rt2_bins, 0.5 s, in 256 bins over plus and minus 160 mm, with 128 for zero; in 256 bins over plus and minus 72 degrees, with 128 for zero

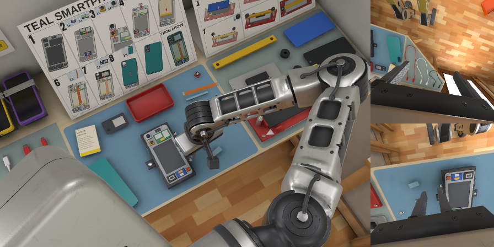R 327 -237 54, 0 0 -100, -2 100 0, 27. L 319 247 288, 0 0 -100, 0 100 0, 110. Base. Camera 72 -38 981, 33 -21 -92, -54 -84 0

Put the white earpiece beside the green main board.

0 171 60 128 129 128 145 193 128 128 128 128 128 128 0 128 128 128
